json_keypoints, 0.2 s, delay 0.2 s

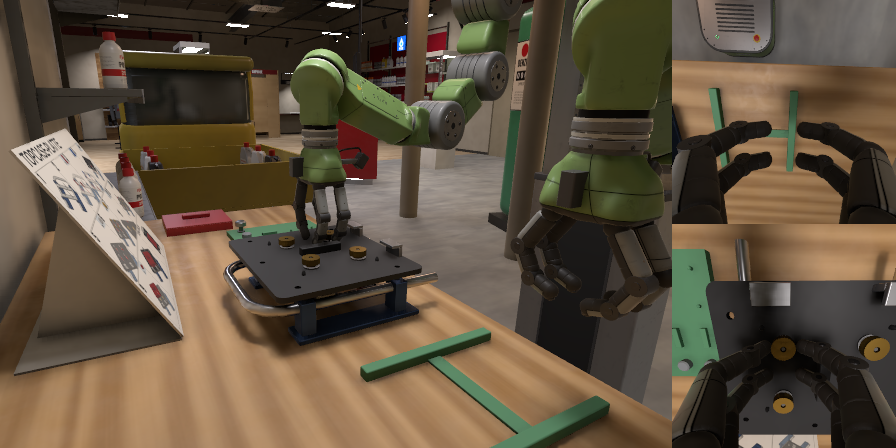R 521 -99 84, 0 0 -100, -3 100 0, 26, tips 18 -21 147, 18 22 146, -18 21 147, -18 -21 147. L 433 311 113, 0 0 -100, -1 100 0, 24, tips 18 20 131, 18 -20 131, -18 -20 131, -18 20 130. Base. Camera 818 536 302, -44 -85 -28, -89 46 0
{"right": {"points": [520.4, -98.6, 203.7, 521.4, -122.2, 83.7, 520.1, -75.7, 83.6], "thumb": [18.3, -20.9, 146.7], "index": [18.4, 21.6, 146.4], "middle": [-18.4, 21.0, 146.5], "ring": [-18.4, -21.0, 146.6]}, "left": {"points": [432.5, 310.5, 232.6, 432.4, 332.8, 112.6, 432.8, 288.6, 112.5], "thumb": [18.4, 20.0, 130.6], "index": [18.4, -20.2, 130.7], "middle": [-18.4, -20.0, 130.6], "ring": [-18.4, 20.4, 130.3]}, "base": [0.0, 0.0, 0.000]}

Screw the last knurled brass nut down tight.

{"right": {"points": [520.9, -99.0, 203.2, 521.1, -122.6, 83.3, 520.8, -76.3, 83.1], "thumb": [18.3, -21.2, 146.9], "index": [18.4, 21.8, 146.6], "middle": [-18.4, 13.5, 146.5], "ring": [-18.4, -13.3, 146.6]}, "left": {"points": [432.8, 310.5, 232.5, 432.6, 332.9, 112.5, 433.0, 288.6, 112.4], "thumb": [18.4, 20.8, 130.1], "index": [18.4, -20.4, 130.9], "middle": [-18.4, -20.7, 130.5], "ring": [-18.4, 21.0, 130.4]}, "base": [-0.1, -0.1, 0.000]}
